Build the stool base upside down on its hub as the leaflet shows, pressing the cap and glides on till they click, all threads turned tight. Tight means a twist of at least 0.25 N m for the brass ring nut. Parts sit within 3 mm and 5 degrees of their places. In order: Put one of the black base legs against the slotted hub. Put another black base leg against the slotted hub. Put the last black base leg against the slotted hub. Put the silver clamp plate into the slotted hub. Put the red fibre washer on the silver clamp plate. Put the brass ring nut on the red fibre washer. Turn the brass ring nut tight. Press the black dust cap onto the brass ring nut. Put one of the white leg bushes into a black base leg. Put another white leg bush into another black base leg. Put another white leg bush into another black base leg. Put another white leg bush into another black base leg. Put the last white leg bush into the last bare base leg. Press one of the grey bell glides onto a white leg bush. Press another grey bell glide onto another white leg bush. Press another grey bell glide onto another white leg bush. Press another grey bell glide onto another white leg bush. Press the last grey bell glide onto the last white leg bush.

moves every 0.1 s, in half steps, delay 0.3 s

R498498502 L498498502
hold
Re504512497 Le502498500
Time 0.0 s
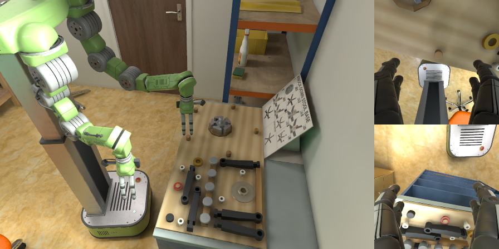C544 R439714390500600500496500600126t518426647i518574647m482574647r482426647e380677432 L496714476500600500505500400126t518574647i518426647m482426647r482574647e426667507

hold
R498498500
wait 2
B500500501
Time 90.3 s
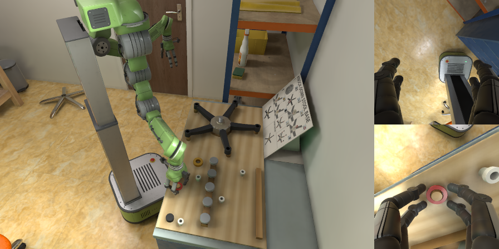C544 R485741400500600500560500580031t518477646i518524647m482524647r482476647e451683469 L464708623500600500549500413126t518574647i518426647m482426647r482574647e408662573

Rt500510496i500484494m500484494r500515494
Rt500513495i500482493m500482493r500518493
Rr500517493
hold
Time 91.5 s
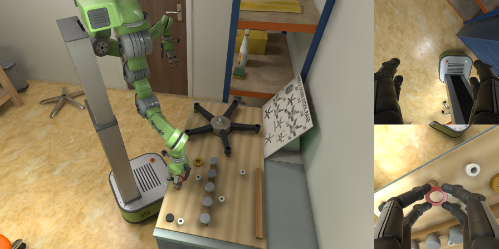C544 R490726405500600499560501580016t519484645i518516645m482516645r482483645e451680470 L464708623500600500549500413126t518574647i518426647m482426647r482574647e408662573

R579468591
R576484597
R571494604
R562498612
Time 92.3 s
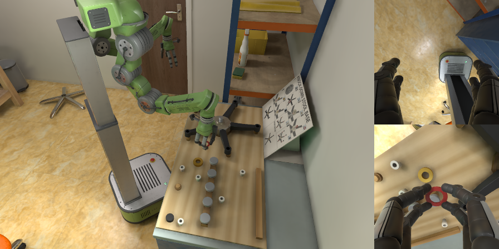C544 R521714446499600498560502580016t519484645i518516645m482516645r482483645e454678475 L464708623500600500549500413126t518574647i518426647m482426647r482574647e408662573

R547498618
R547498618
R547500616
R540508601
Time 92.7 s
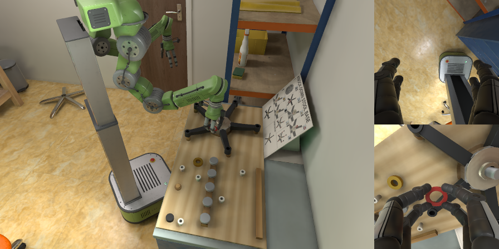C544 R532714471499600498560502580016t519484645i518516645m482516645r482483645e460679477 L464708623500600500549500413126t518574647i518426647m482426647r482574647e408662573

R531518580
R518526550
R507528521
R501518506
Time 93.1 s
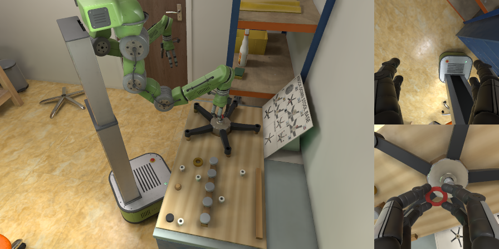C544 R541717493499600498560502580016t519484645i518516645m482516645r482483645e470680482 L464708623500600500549500413126t518574647i518426647m482426647r482574647e408662573

R498506500
hold
R498498500502500500500
hold
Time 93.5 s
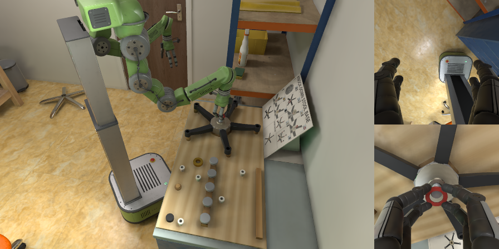C544 R542721496500600499560501580016t519484645i518516645m482516645r482483645e470683483 L464708623500600500549500413126t518574647i518426647m482426647r482574647e408662573

R496500503502500498500
R494502503
R496506501
R498508500
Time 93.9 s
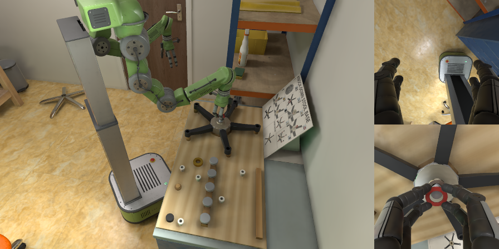C544 R542721496500600500560500580016t519484645i518516645m482516645r482483645e470683482 L464708623500600500549500413126t518574647i518426647m482426647r482574647e408662573

R498508498
R498510498i501484493m501484494r501516494
R498510500i501484493m501484494r501516494
R496512501i501484493m501485494r501516494
